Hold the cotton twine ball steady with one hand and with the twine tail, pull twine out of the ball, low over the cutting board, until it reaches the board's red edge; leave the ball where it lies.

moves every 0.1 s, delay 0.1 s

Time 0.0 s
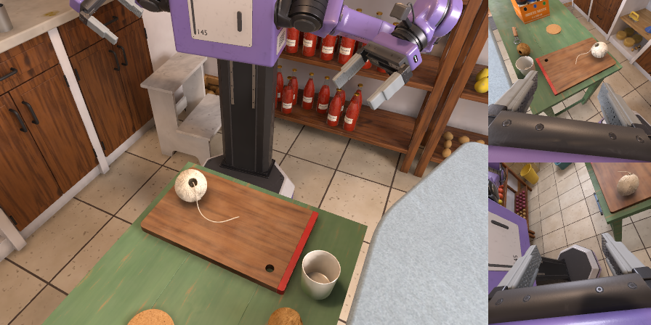C543 R432590471575564481452531418094e361579556 L558598406429557458455509589094e617612496

hold
R502503497500501500500 L497502499
R505506492500502501500 L492506497501499499492
R512515481499506503500 L481514494502499498500
R520525468498509505500 L469523490503498497494
R527534458498513506500 L459531486504497496500
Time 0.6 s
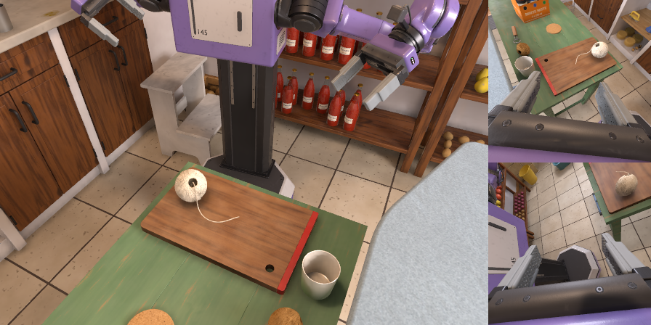C543 R433592469574565480451531419094e361578555 L556599405430558458454509588086e617612495

R530538453497514507500 L454534484505497496494
R531540451497515507500 L453536483505497496500
R531540451497515507500 L452537484505496496494
R531540451497516507500 L452538484505496496500
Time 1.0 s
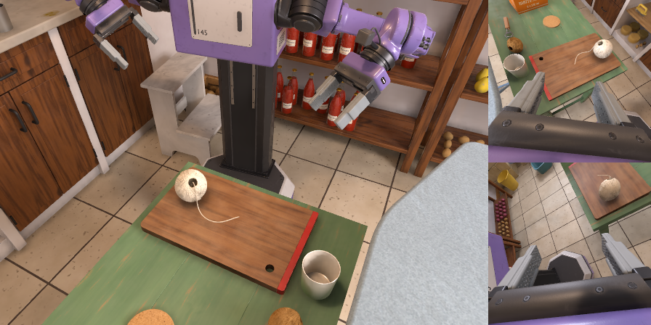C543 R441603455565569469438525426094e363570544 L543609400434563459452506588074e617607490

R531540451496516507500 L452538484505496495494
R530540451496516507500 L453538484505497495500
R530541451496515507500 L454538483505497495494
R529541452496515506500 L454539483505496496500
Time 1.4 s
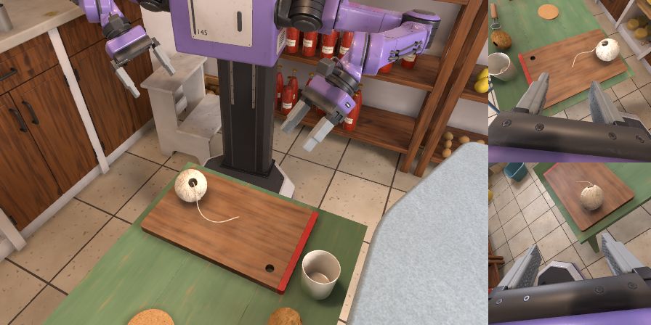C543 R451615440553573457425518437094e370560528 L528620395439568460449504586062e615596480

R528541452496515507500 L455540483504496496500
R527542452496515507500e581462445 L455541483505496496500
R526542452497515507500e591469448 L456541483505497496500
R524541455497514507500e585484452 L459540483505497496500
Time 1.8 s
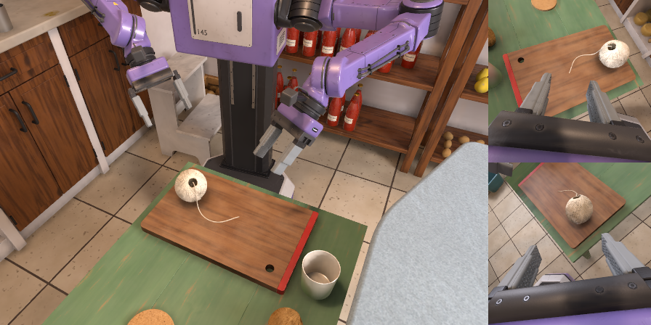C543 R460628425540575447415510449094e388549510 L514633390444574462446502584056e607582466

R521538458497513506500 L463538483504497496500
R515532466497511505500 L471532486503497497500
R510523475497509504500 L479524490
R505514484 L487515494501499499500
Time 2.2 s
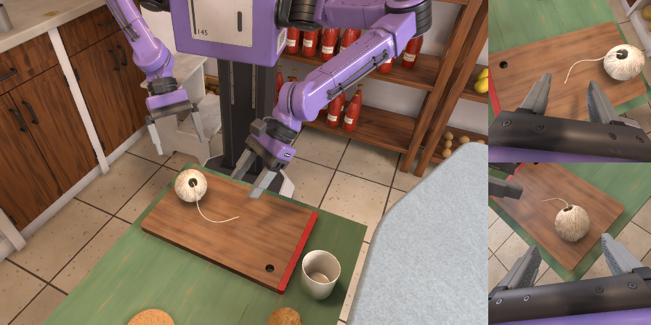C543 R467641412527576441408503461094e411547496 L502645384449578464443500582056e593576453

hold
R502502497
hold
R500500500
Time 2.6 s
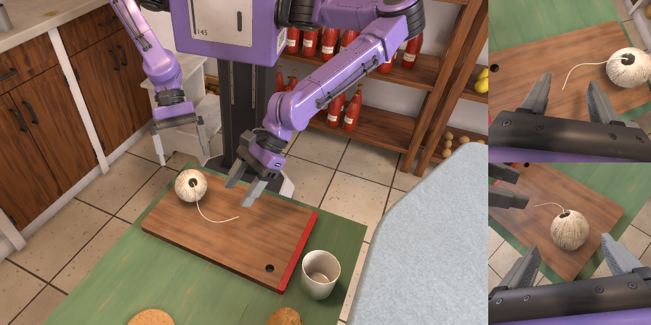C543 R468645408522576439406500466094e414550492 L499649383450579465443500582056e589576450

hold
L500500500500500500497
R501504496 L499502499500500500497
R503510491 L496505497500499500497
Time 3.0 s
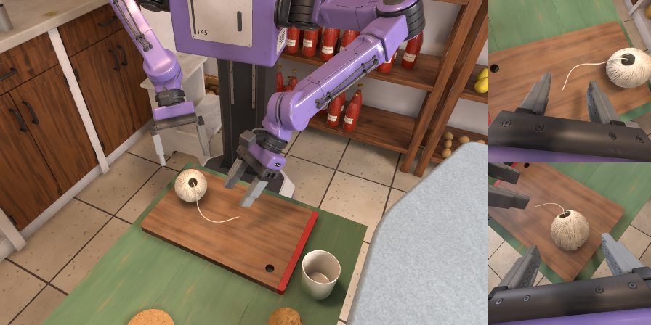C543 R468645408522576438406500466094e414550492 L499649383450579465443500582053e589576450

R506521482 L493509494
R509531473 L490514491500499500497
R511537468 L489517490
R511537468 L489520490500500500497
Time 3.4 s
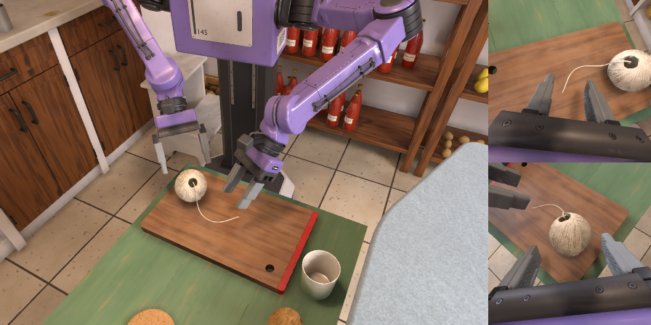C543 R470650403522576439406500466094e416555488 L497651382450579464442500581047e587576448

R509531474 L490521492
R507522481499500500497e514524487 L492521494499499500497
R504513488e510514493 L494519496499499500500
R502507494499500500497 L496517498499499500497
